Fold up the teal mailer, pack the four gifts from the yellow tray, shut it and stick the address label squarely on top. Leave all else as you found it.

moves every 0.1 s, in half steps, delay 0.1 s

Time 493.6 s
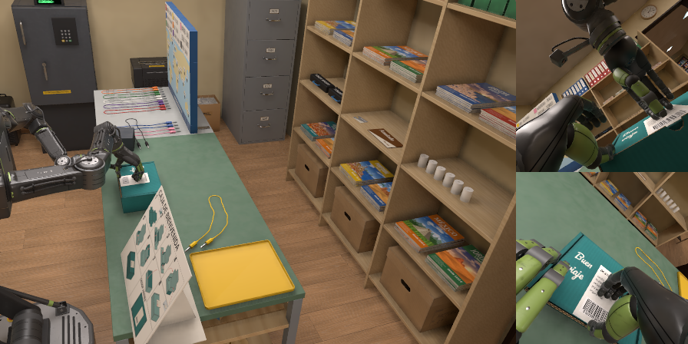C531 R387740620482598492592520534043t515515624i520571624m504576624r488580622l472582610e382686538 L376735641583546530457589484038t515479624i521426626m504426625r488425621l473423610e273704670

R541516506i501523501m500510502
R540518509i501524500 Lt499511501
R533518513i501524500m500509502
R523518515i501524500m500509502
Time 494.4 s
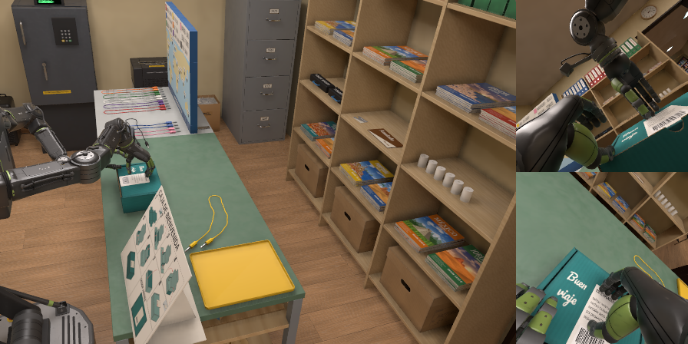C531 R394739627484598492592518533054t515515624i519584625m504584626r488580622l472582610e377685545 L376734641583546530457589484040t514481625i521426626m504426625r488425621l473423610e273704670

R464514491i503513499m500500501
R462512486i504504499m500497500
R458508483497498508500i503496501m500494500
R455506482i502490502m500493500
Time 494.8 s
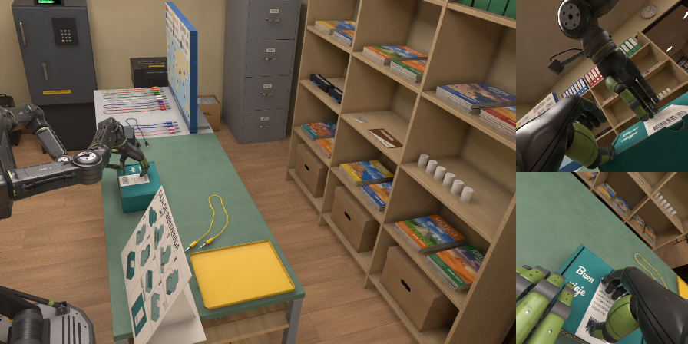C531 R388739626484598492593518534064t515514624i522600624m504587626r488580622l472582610e378685544 L376734641583547530456588483039t515480624i521426626m504426625r488425621l473423610e273704670

R457504481i500485502m500494499 Lt501511500
R460504482i499482502
R458504483i499482500 Lt500512500
R460502482i499486499
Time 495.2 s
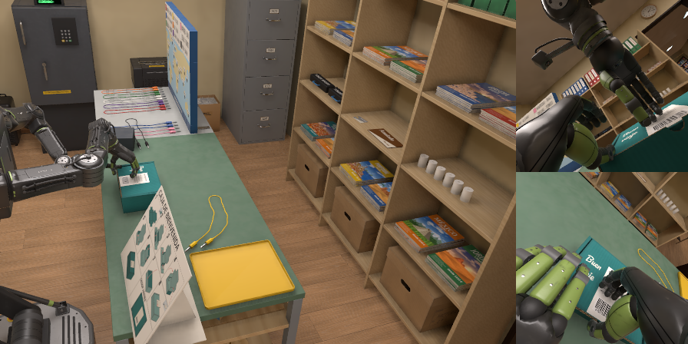C531 R379739623483598492592519534054t515514624i523587626m504580625r488580622l472582610e379687542 L376734641583547530456588483039t515480624i521426626m504426625r488425621l473423610e273704670

R468500480i499490499
R477498476i499498500
R491502469i499503500 Lt500512501
R504506462
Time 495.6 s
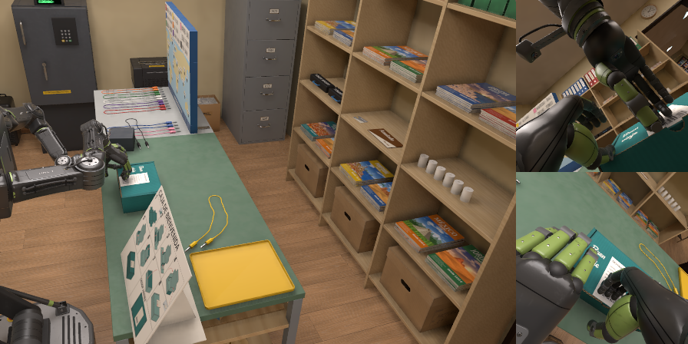C531 R373739619482598491592520534048t515515624i521575625m504579625r488580622l472582610e381688540 L376734641583547530456588483039t515480624i521426626m504426625r488425621l473423610e273704670

R513506458i500503500
R513508460
R520508472i500503501
R526508485i499504501
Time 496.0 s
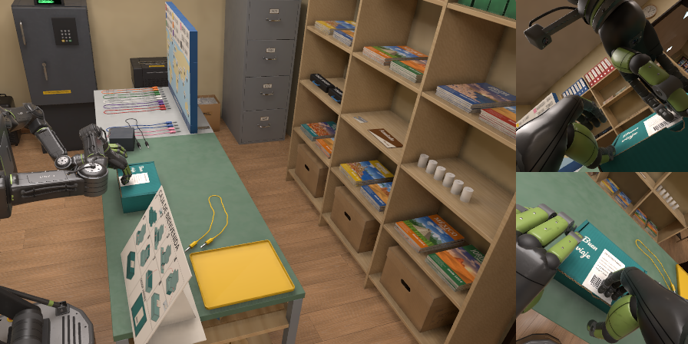C531 R375740612482598492592520534048t515515624i522577625m504578625r488580622l472582610e385689533 L376734641583547530456588484040t515481625i521426626m504426625r488425621l473423610e273704670

R534510496m500502500
R538510505i499508501m500503501 Lt500511500
R542512508i499511501m500504501
R541514511i500513501m500505501
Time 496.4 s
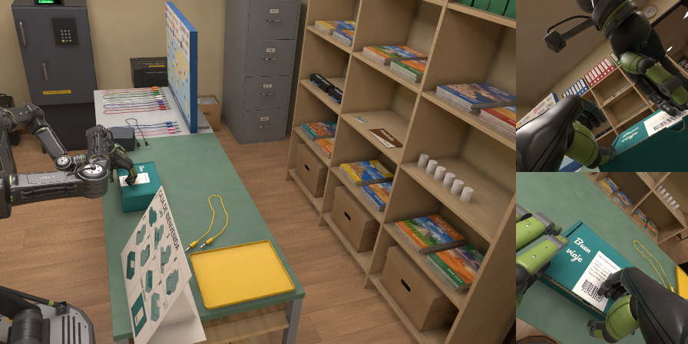C531 R382740612482598492592520534044t515515624i521572624m504576624r488580622l472582610e386689531 L376734641583546530457589484040t515481625i521426626m504426625r488425621l473423610e273704670

R543514510i500515502m500506502
R543516510i501517502m500507502
R544516512i501519501m500508502
R544516512i501521501m499509502
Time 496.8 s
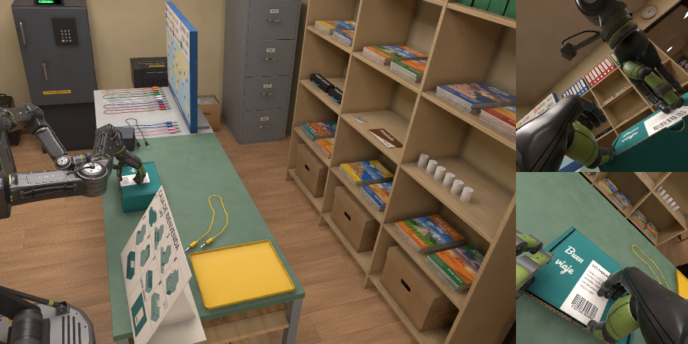C531 R390740614482598492592520535043t515515624i520570624m504576624r488580622l472582610e385689533 L376734641583546530457589484040t515481625i521426626m504426625r488425621l473423610e273704670

R546518511i501523501m499510503
R542518508i501523501 Lt500511499
R530520503i501524501m500510503
Ri501524500m500510502
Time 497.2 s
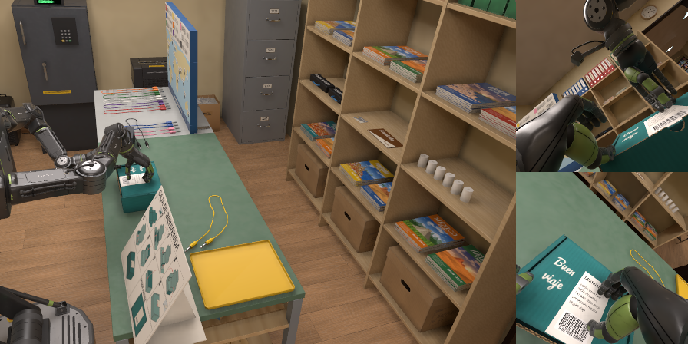C531 R397739617482598492592520535046t515515624i521574625m504577625r488580622l472582610e384688535 L375734641583546530457589484040t515481624i521426626m504426625r488425621l473423610e273704670

Ri501525499m500510502
Rm500510502
R509518496i500524499 L501504502t500518500i500493500m500493500r500493500l500493500
R509498496i500523499 L496480513t500532498i500481500m500482501r500481500l500485499
